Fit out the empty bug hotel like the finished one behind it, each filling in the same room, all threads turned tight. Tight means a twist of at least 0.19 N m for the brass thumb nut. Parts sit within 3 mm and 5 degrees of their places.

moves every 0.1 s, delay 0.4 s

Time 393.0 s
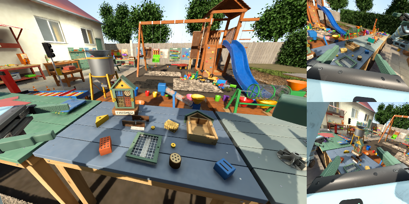C528 R535507274442507581572458556110e616561246 L439542302591507540540505408110e392614264 E517527

hold
R500497500e506493494 L500497500e495497496
R500490499e512483486 L500491499e488489490
R500483498e511477485 L500484499e484481486
R500477498501500500500e505475491 L499477499501500500500e483474487
R499474499e500475496 L499474500e483471490
R500475500e499477498 L500475500e487473492
R500477500e499479497 L500477500e491475493
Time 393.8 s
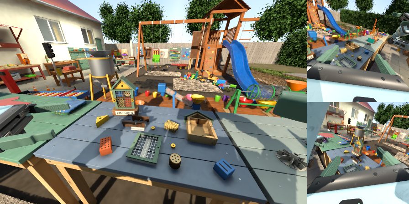C528 R535506275442507581572458556110e618560244 L440541303592507540539505408110e390614262 E517527

R500479500e500480496 L500479500e493477493
R500480500e500481495 L500480500e494477493
R500480501e500481495 L500480500e494477492
R500482501e500483494 L500482501e495478490
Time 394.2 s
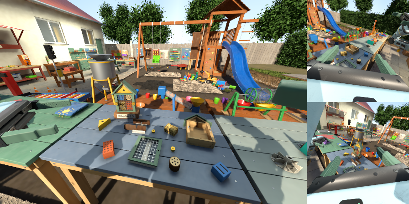C528 R536505277442507581572458555110e620558243 L440540305592506540539506408110e383611261 E517527

R501488501e501489492 L501488501499500500500e497482487
R501497502499500500500 L501496501e497490489
Le497497494
hold
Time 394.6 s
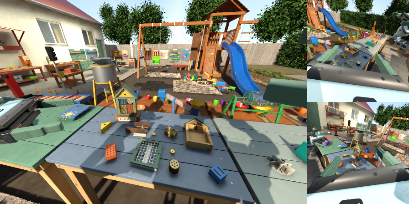C528 R537505279442507581572458555110e621559244 L441540308592506540539506408110e381610260 E517527

L499499500
hold
hold
B503497501
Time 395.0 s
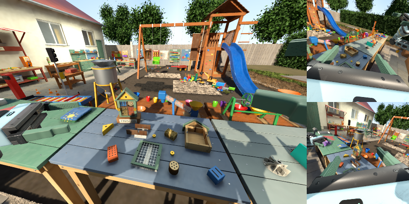C528 R537509282442508581572458556110e621561244 L442543310592507540539505408110e380610258 E517527

B508492503
B514487505
B520481506
B525476507
B529472509
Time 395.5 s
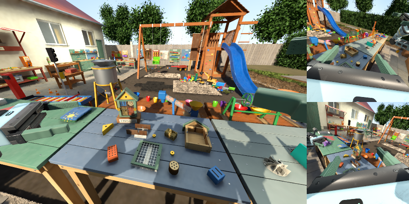C528 R537508281442508581572458556110e622561244 L442543310592507540539505408110e381610258 E517527

B532469511
B535467512
B537465512
B538464512
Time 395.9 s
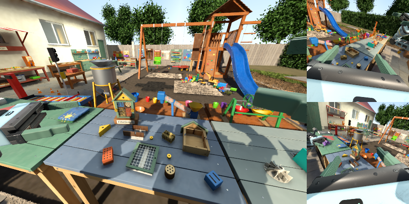C528 R537508281442508581572458556110e622561244 L442543310592506540539505408110e381610258 E517527

B538464512
B537465511
B535467511
B532470510
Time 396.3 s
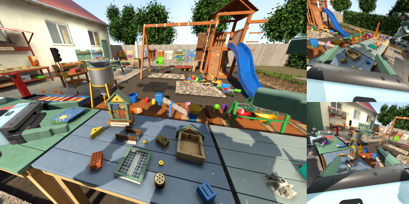C528 R537508281442508581572458556110e622561244 L442543310592507540539505408110e380610258 E517527

B529473509
B525477508
B519481507
B514486505
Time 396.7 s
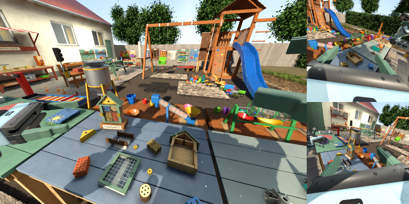C528 R537508281442508581572458556110e621561244 L442543309592507540539505408110e380610258 E517527

B508492503
hold
hold
hold
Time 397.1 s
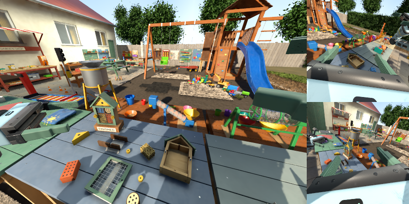C528 R537508281442508581572458556110e621561243 L442543309592507540539505408110e380610257 E517527

hold
hold
E500504
E498524
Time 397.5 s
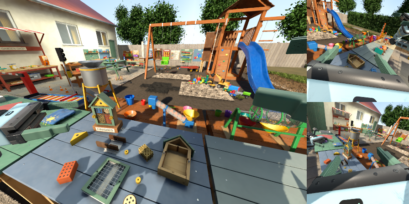C528 R537508281441508581572458556110e621561244 L442543309592507540539505408110e380610257 E517527

E496555
E495585
E494598
E495589
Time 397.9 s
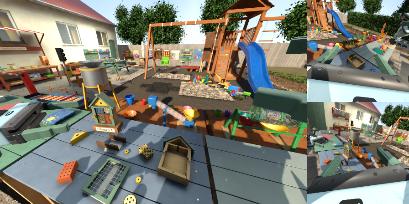C528 R537508281442508581572458556110e621561244 L442543309592507540539505408110e380610258 E517527

E496560
hold
hold
hold
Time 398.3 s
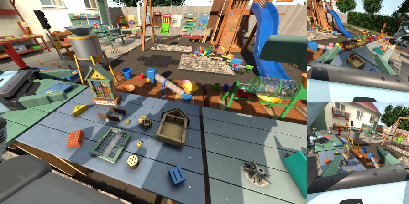C545 R536501284440508579570458557110e621553248 L440536310591507542541505409110e380603257 E516544

hold
hold
hold
L498512507500501506500
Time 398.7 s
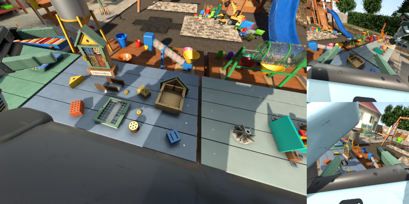C557 R535496287438508578569458559110e621549253 L439531312590507543543505410110e379598257 E515556

L495527516501502513493
L492541526500504519500
L490550532499506523488
L488555534498507526500
L487557535498508526486
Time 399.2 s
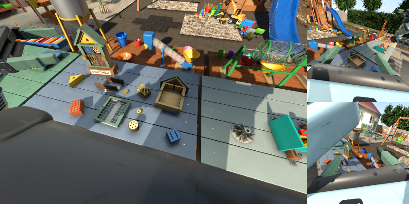C557 R535496287438508578569458559110e621549253 L438533313590509543542507410110e379597257 E515556

L487556535497509525500
L486556536496510524484e490471520
L485555536495510524500e495472526
L485555536495510523483e503477532
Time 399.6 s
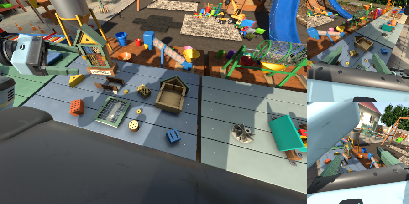C557 R535496287438508578569458559110e621549253 L434553325585538535531518406091e373591258 E515556

L484555535494511523500e514486537
L485553535493512522484e525494541
L486550534493512520500e532498542
L488546531493511518496
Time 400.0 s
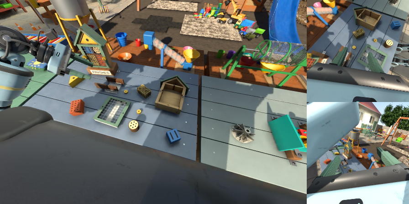C557 R535496287438508578569458559110e621549253 L427580342567572518506518402055e369579267 E515556

L492536522495508513500
L496525513498505508500
L499514506500502504500
L500506503500501502500
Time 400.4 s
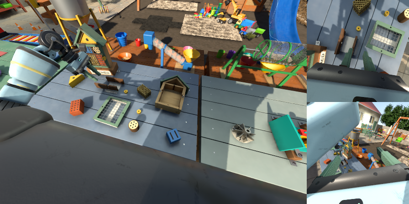C557 R535496287438508578569458559110e621548253 L421602357544590498485506401029e378575283 E515556

hold
L501500501
hold
hold
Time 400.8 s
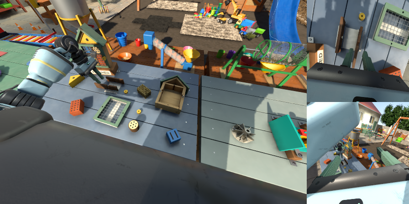C557 R535496287438508578569458559110e621548253 L418612362534594492478500403029e386575291 E515556

L500507500
L500514500501499499500
L500517500
L500515500500500500500
L500518500
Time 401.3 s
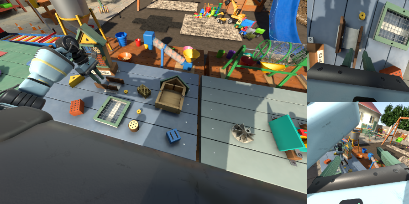C557 R535496287438508578569458559110e621549253 L419612362534594492477500403029e387575291 E515556

L500521500
L500514500
hold
L500500500
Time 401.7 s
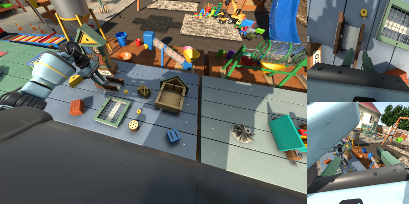C557 R535496287438508578569458559110e621549253 L419619362535594493478501402029e387577290 E515556

hold
L500500500500500500471
hold
hold
hold
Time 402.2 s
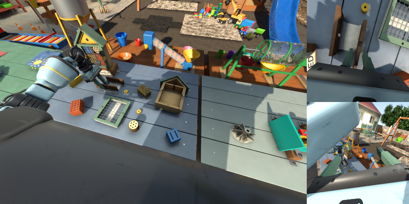C557 R535496287438508578569458559110e621548253 L419624362534594492478500402029e388579290 E515556

hold
hold
hold
hold
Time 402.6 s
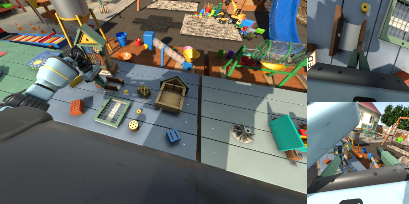C557 R535496287438508578569458559110e621549253 L419624362534594492478500402008e388579290 E515556

L500487500
L500473500
L500461500
L505457499500498500500
L521463496500492500500e495489502
L540475491499484500500
L554487487499479500500
